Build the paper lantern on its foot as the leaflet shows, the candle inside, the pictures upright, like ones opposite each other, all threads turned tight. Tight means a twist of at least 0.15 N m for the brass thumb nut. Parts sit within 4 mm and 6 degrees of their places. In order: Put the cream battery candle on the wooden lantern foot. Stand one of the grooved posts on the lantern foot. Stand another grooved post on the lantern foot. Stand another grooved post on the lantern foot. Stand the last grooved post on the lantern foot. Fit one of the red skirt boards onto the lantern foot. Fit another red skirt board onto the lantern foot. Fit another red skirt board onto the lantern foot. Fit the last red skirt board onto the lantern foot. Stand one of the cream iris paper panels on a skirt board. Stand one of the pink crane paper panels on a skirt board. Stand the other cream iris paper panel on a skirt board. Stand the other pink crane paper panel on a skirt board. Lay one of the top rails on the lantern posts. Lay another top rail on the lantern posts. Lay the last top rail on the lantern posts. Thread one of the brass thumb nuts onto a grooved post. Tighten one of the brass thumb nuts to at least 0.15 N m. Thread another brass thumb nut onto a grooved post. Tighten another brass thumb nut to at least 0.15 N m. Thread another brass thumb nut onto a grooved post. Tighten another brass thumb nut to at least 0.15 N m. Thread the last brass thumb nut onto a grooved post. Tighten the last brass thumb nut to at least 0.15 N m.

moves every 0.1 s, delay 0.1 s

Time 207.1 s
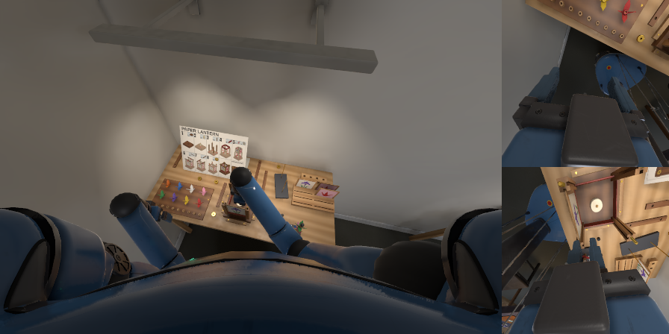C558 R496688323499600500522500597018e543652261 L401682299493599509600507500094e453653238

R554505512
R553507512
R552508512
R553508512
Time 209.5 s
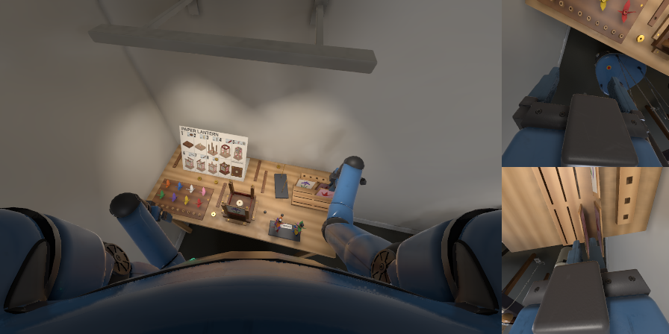C558 R609710349500600500522500598018e571646279 L401682299492599509600508500094e453653238

hold
hold
hold
R500509499
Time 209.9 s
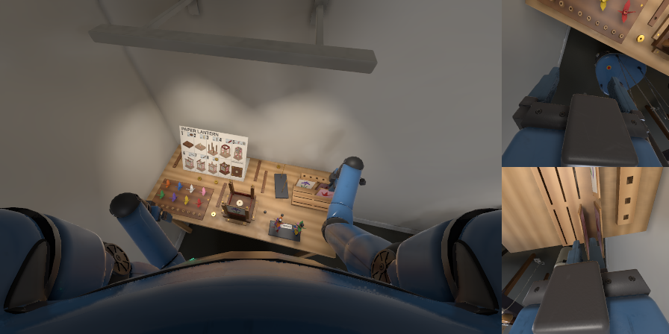C558 R609710349500600500522500598018e571646279 L401682299492599509600508500094e453653238

R500520498
R500528499
R500531500
R500530500
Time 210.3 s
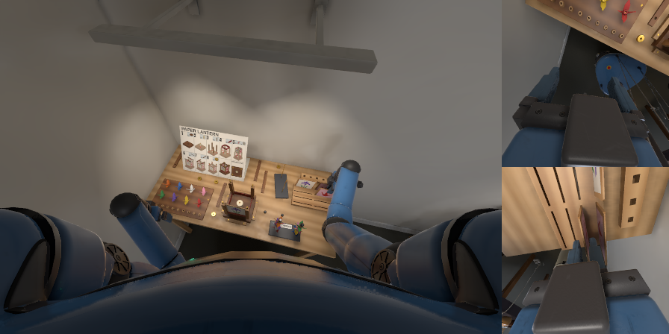C558 R609720348500600500522500598018e572645280 L401682299492599509600508500094e453653238

R500527500
R500520500
R500513500
R500507499
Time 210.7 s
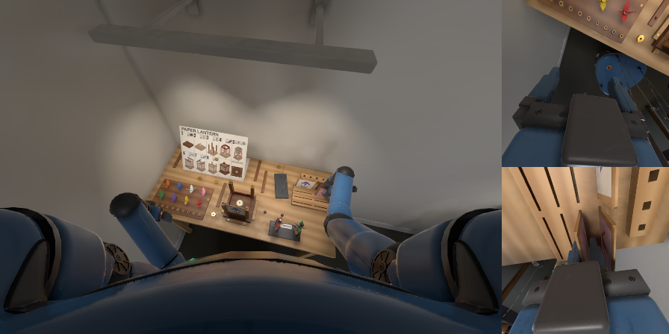C558 R609731349500600500522500598018e574644283 L401682299492599509600508500094e453653238

hold
hold
R500500500500500500482
hold
hold
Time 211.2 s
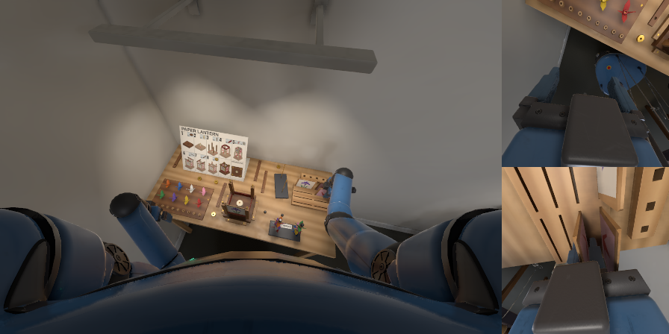C558 R609732348500600500522500598018e574644283 L401682299492599509600508500094e453653238

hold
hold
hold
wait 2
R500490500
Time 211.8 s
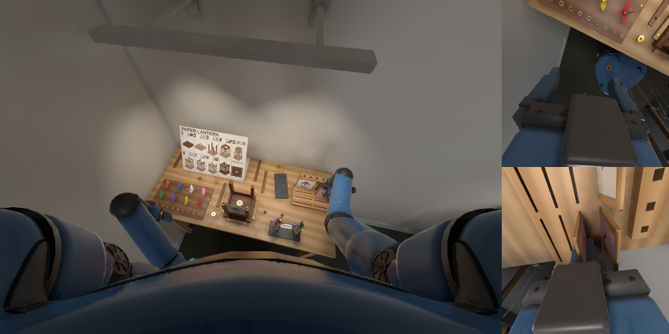C558 R609732348500600500522500598008e574644283 L401682299492599509600508500094e453653238

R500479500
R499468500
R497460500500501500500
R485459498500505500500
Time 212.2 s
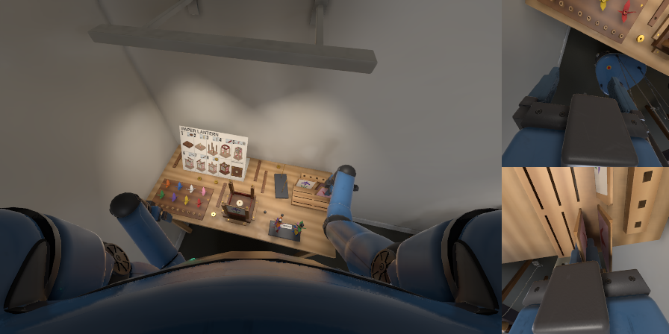C558 R609721349500600500522500598009e571646279 L401682299492599508600508500094e453653238

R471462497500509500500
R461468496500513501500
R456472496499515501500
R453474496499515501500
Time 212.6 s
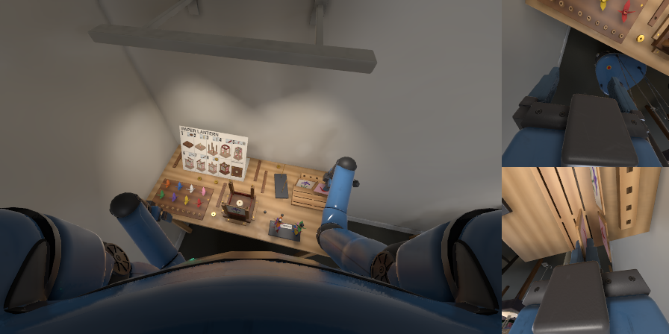C558 R596705347501600501537499593008e564650272 L401682299492599508600508500094e453653238

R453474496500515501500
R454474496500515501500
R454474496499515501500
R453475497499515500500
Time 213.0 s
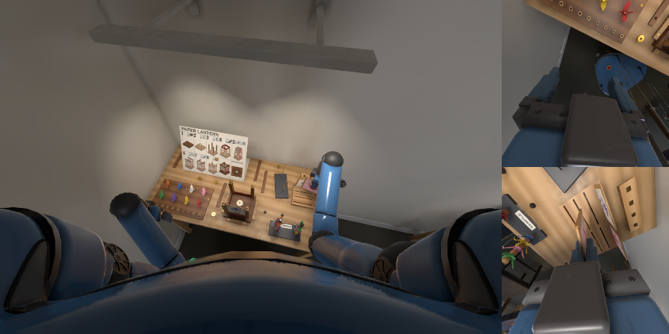C558 R576693345501600501557499582008e558651268 L401682299492599508600508500094e453653238

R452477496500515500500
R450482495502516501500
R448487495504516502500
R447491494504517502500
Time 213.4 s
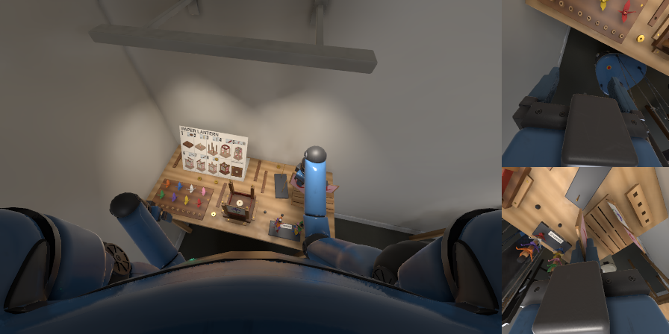C558 R555684343501600503574497567008e553652266 L401682299492599508600508500094e453653237

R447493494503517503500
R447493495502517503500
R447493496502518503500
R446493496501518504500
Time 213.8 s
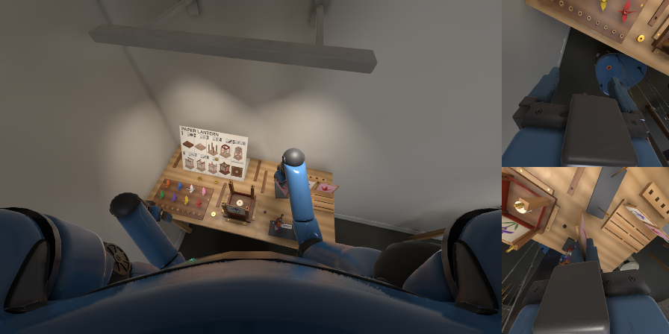C558 R532681341499600507589497546008e549652265 L401682299492599509600508500094e453653238

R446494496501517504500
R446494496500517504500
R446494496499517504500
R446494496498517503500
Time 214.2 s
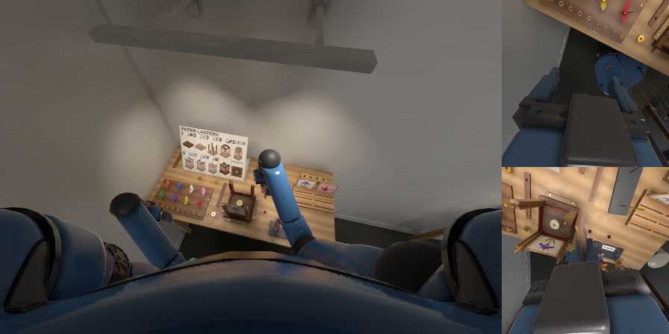C558 R508678339497600509598502521008e542650268 L401682299492599508600508500094e453653238

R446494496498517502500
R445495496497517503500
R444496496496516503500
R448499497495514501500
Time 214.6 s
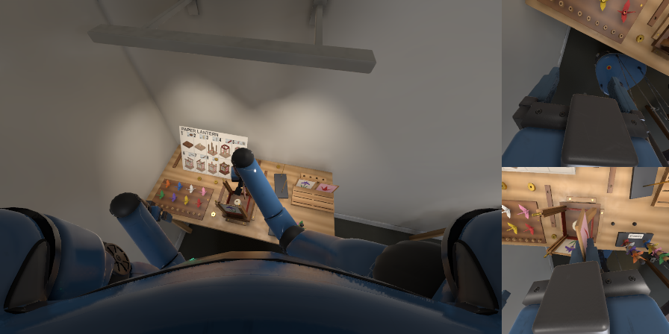C558 R485675338498600507600503494009e529646276 L400682299492599509600508500094e452653238

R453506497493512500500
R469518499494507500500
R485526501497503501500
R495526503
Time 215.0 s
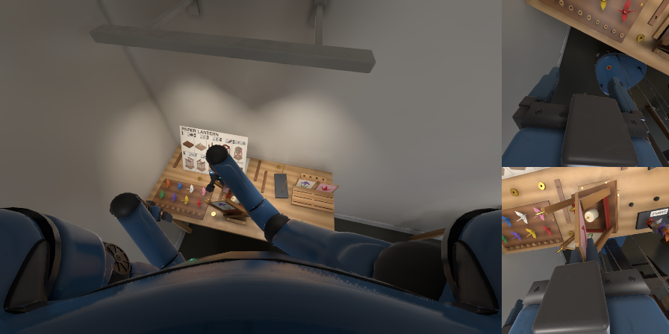C557 R470678337501600501598499478009e522641281 L401682300493599509600508500094e453653239

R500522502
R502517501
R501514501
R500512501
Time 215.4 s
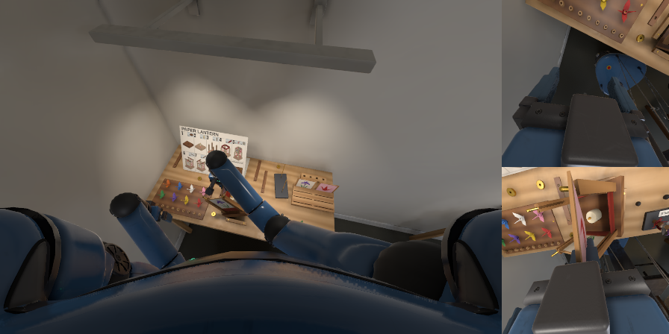C557 R469683337500600502597500478008e522642280 L400682300492599509600508500094e452653239

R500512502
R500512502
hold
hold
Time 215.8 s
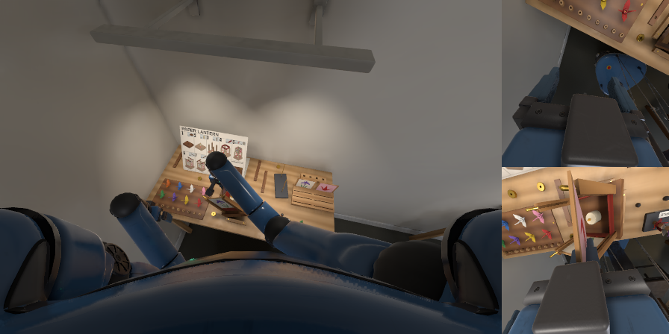C557 R469684338501600504597500478008e522642280 L401682300492599509600508500094e453654239

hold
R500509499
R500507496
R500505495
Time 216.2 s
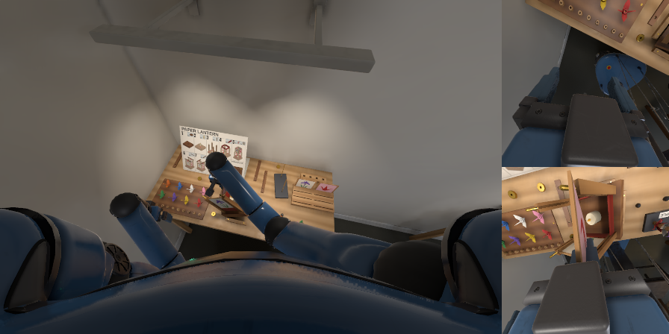C557 R469683337501600504597500477008e522643279 L401682300492599509600508500094e452653239

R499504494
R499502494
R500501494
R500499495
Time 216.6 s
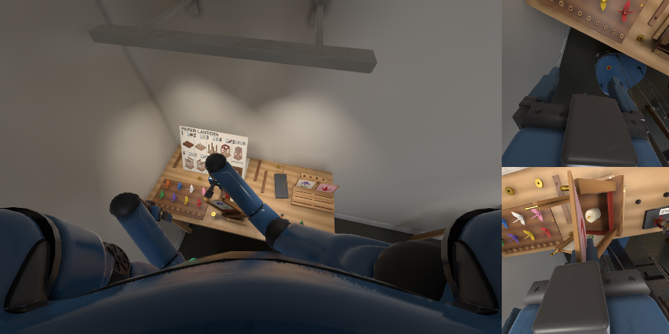C557 R469683334500600502597500477008e523643277 L401682299492599509600508500094e453653238

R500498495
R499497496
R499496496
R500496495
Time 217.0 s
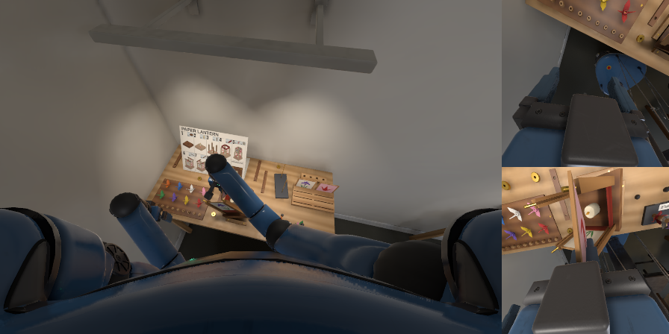C558 R469682331500600500597500477008e523643276 L401682299492599509600508500094e453653238

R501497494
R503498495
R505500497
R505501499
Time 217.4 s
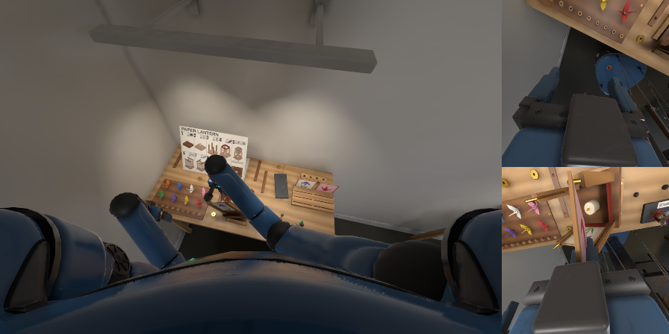C558 R470681329500600500597500477008e525644275 L401682299492599509600508500094e453653238

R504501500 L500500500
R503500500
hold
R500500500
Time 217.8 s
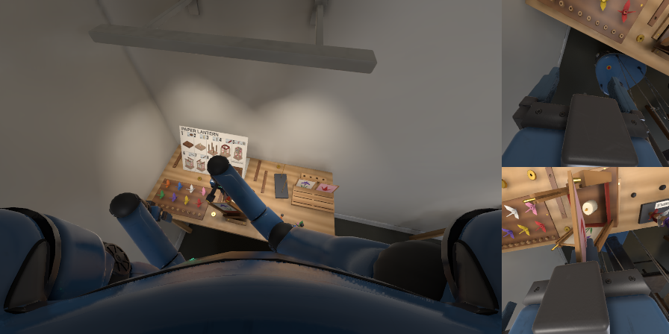C558 R472681329500600500597500477008e526645274 L401682299492599509600508500094e453653238

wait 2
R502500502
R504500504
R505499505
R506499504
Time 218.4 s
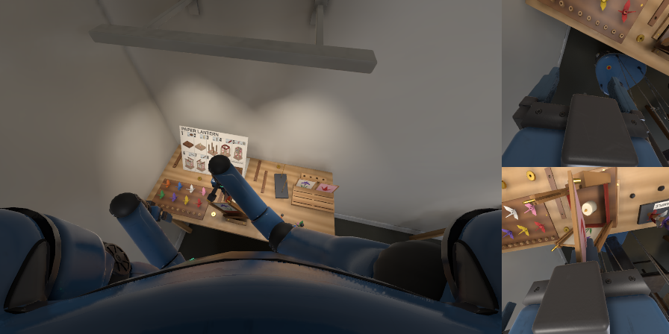C558 R473681330500600500597500477008e526645275 L401682299492599509600508500094e453653238

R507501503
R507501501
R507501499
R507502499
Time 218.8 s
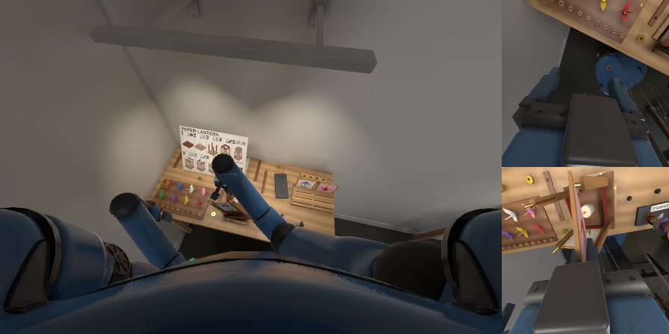C558 R476681330500600500597500477008e528646274 L401682299492599509600508500094e453653238

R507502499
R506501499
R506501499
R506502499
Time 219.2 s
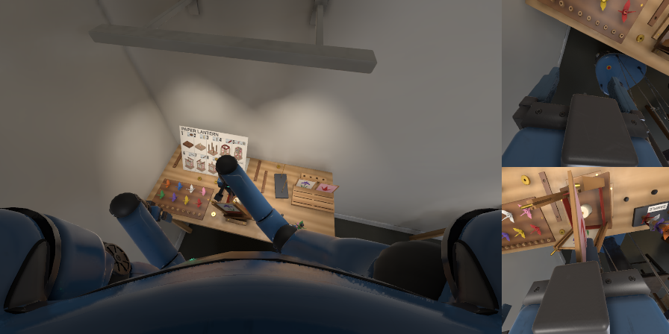C558 R479681329500600500597500477008e530647272 L401682299492599509600508500094e453653238

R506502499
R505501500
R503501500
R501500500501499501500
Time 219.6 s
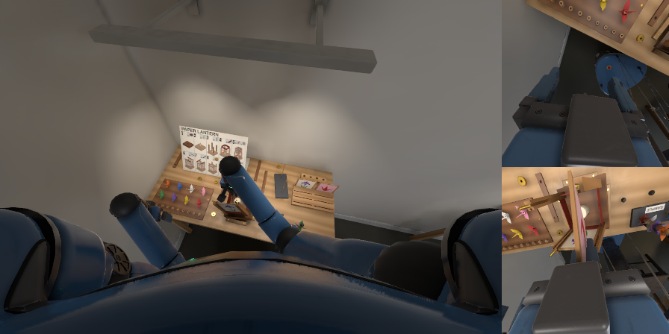C558 R482682329500600500597500477008e532648271 L401682299492599509600508500094e453653238

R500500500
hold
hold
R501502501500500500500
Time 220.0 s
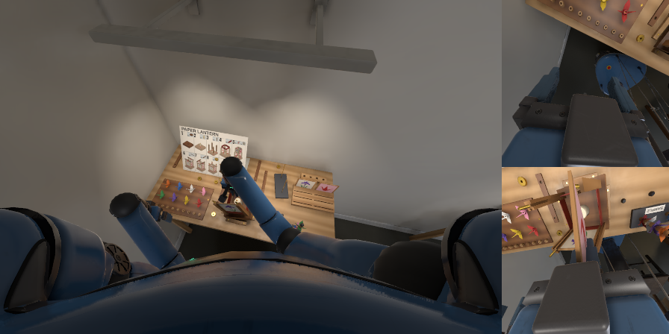C558 R482682329499600501597501478008e532648271 L401682299492599509600508500094e453653238

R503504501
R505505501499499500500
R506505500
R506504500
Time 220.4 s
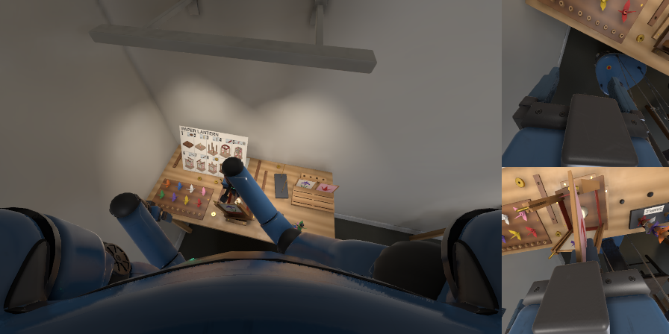C558 R484684329500600500597500477008e533648270 L401682299492599509600508500094e453653238

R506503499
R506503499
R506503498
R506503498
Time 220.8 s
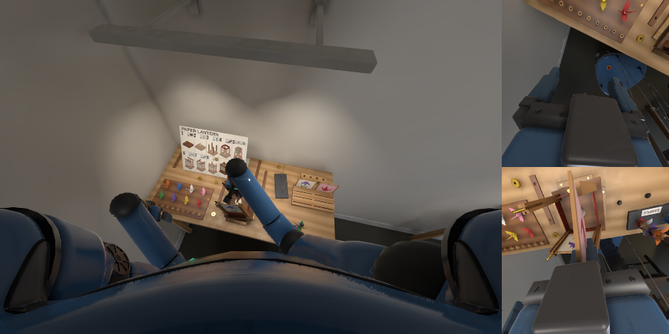C558 R487685328500600500598500478008e535649269 L401682299492599509600508500094e453653238

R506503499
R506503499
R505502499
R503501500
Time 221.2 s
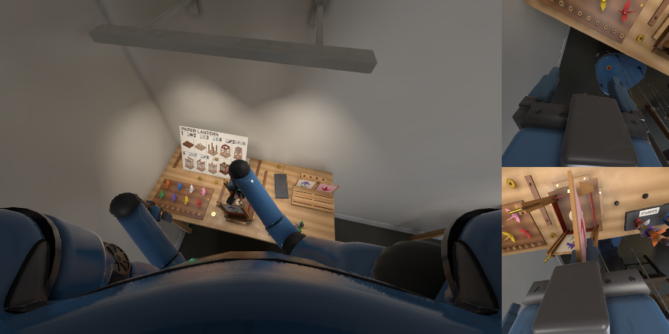C558 R490686328500600500597500478008e537650267 L401682299492599509600508500094e453653238

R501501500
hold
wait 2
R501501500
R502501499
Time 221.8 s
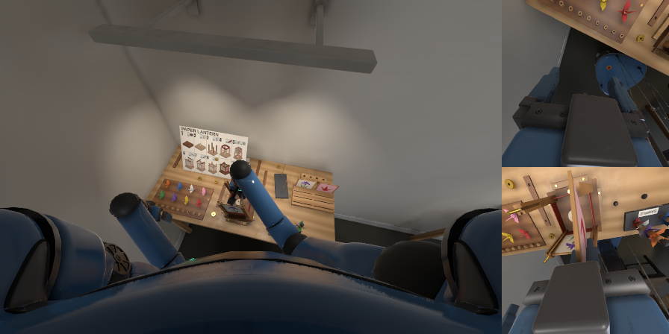C558 R490687328500600500597500478008e537650267 L401682299492599509600508500094e453653238

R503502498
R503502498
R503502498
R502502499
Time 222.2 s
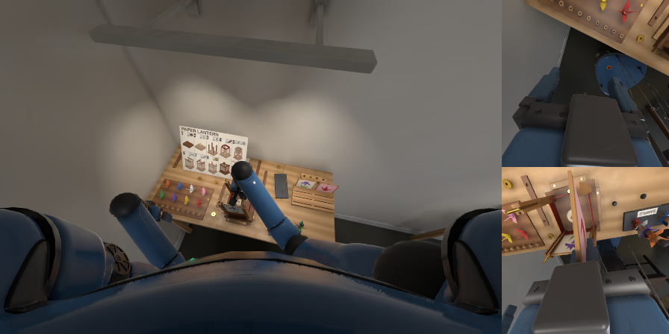C558 R492687327500600500597500478008e538651266 L401682299492599509600508500094e453653238

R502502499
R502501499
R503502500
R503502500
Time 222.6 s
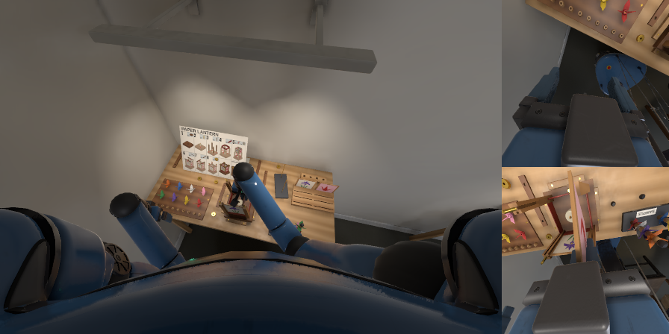C558 R493688327500600500598500478008e539651265 L401682299492599509600508500094e453653238

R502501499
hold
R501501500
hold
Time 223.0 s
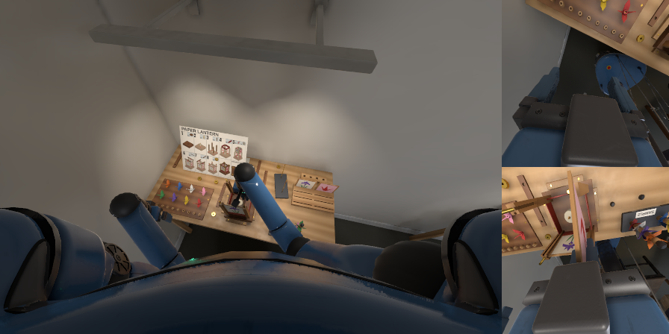C558 R494689326500600500598500478008e540651264 L401682299492599509600508500094e453653238

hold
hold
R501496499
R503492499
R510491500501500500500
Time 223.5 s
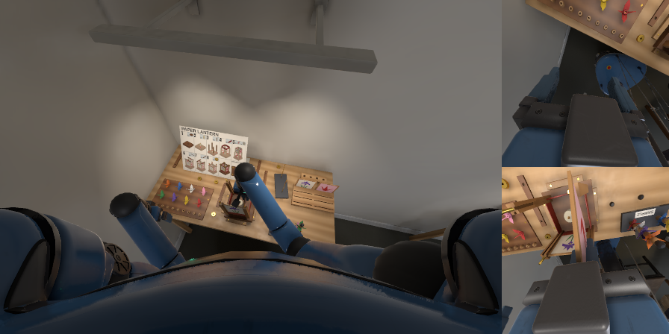C558 R494687326499600500598501478008e540651264 L401682299492599509600508500094e453653238

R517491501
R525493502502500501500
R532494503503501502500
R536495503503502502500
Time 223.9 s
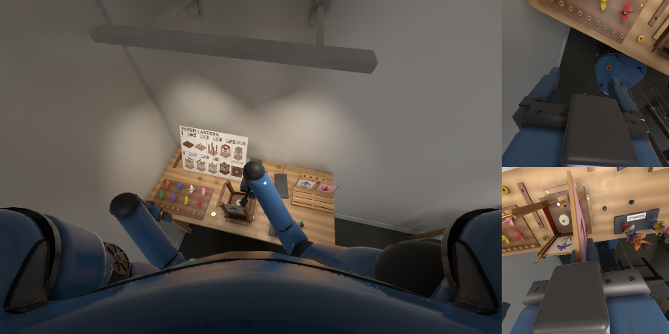C558 R505684327497600503597503478008e545652260 L401682299493599509600507500094e453653238

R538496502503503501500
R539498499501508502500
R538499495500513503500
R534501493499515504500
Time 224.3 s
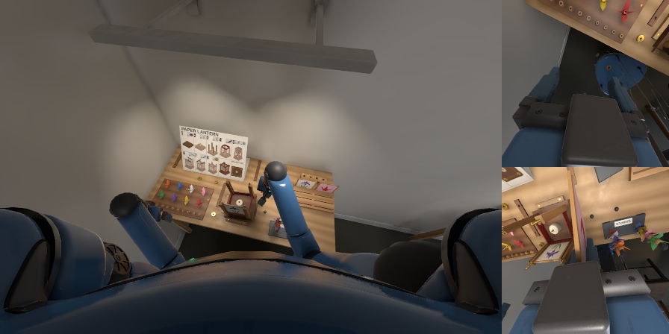C558 R522683327494600506594508466008e551654253 L401682299493599509600507500094e453653238

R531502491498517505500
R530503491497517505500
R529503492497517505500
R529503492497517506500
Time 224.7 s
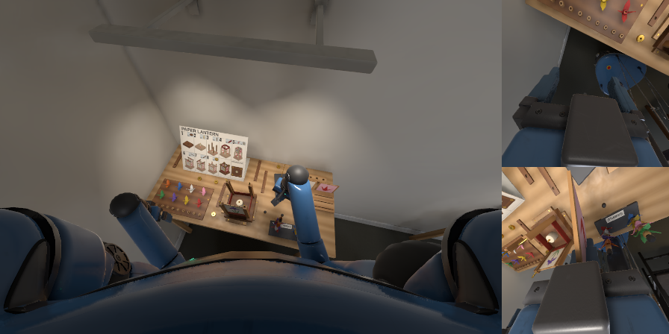C558 R535684323487599505581513443008e554654246 L401682299493599509600507500094e453653238

R528502492497517506500
R528502493497517506500
R528502493497516506500
R528502493497516506500
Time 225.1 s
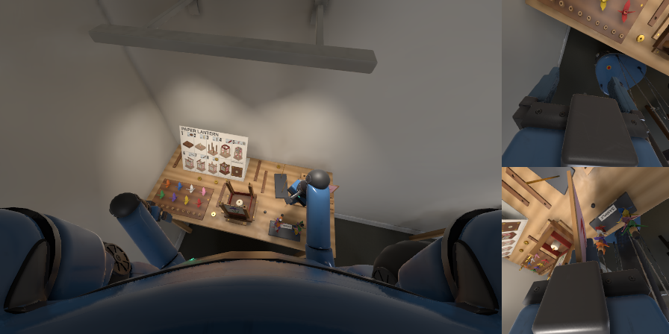C558 R548685320478597505562518424008e553654242 L401682299493599509600507500094e453653238

R528502494497517506500
R528503494498517506500
R529503494499516506500
R529502495499516507500
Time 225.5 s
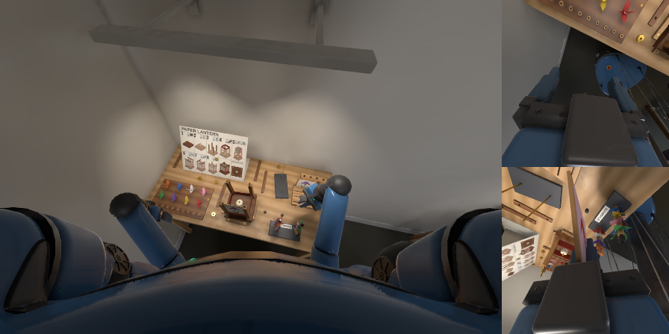C558 R561686317469595509539521410008e552654241 L401682299493599509600507500094e453653238

R528503495499516507500
R527507495498516508500
R525512496496515509500
R523517496495514509500
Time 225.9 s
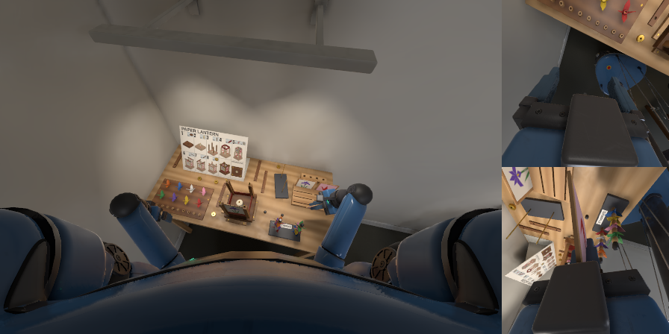C558 R573689315460590514513521403008e552654243 L401682299493599509600507500094e453653238

R521520497494513510500
R519522497493511511500
R518523497492510512500
R515523496492510512500
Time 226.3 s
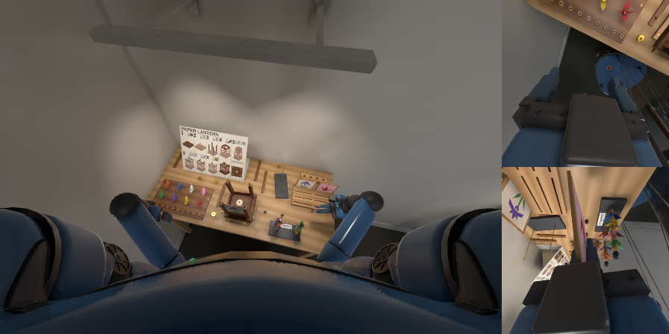C558 R581699314447584513493511401008e557654249 L401682299493599509600507500094e453653238

R514523497493509512500
R512526497496508509500
R511530497498507505500
R507529498499504502500
